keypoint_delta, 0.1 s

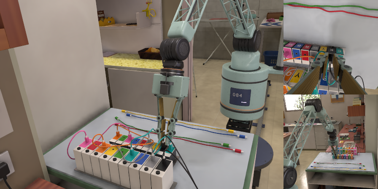R 54 506 791, -17 94 -30, 87 0 -49, 16. Base. Camera 597, -3 38 93, 100 7 0

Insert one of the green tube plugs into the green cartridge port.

R504477507500499500500499500 B500500500
